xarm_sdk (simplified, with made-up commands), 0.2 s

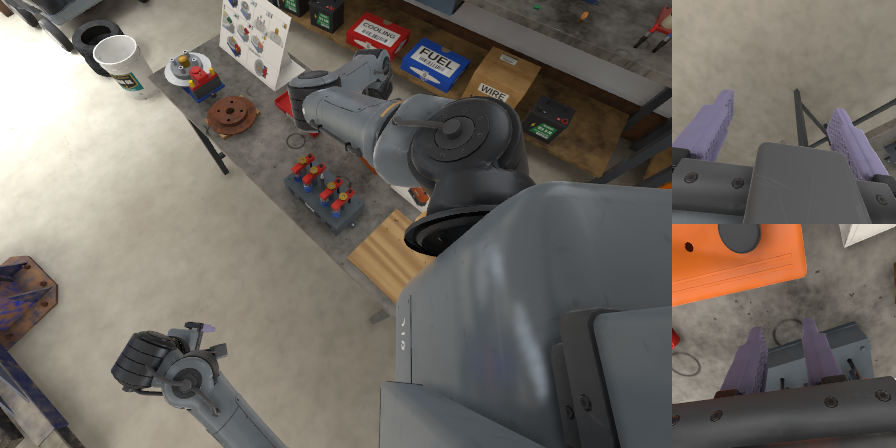R 108 -702 200, 0 0 -100, -63 78 0, 35. L 463 -8 302, 0 0 -100, 0 -100 0, 94. Base. Head -85 68. Camera 165 -57 1020, 3 -37 -93, -100 -9 0
right.set_servo_cartesian([108.0, -702.1, 200.3, 179.9, 0.1, -140.9])
right.set_gripper_position(320)
left.set_servo_cartesian([463.1, -7.5, 301.8, 179.9, 0.0, 0.0])
left.set_gripper_position(850)
base.move(0.0, 0.0, 0.0)
head.move(-85.0, 68.0)

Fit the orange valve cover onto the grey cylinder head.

right.set_servo_cartesian([76.8, -746.9, 196.7, 180.2, 0.0, -140.0])
left.set_servo_cartesian([463.1, -7.5, 301.6, 180.0, 0.0, 0.0])
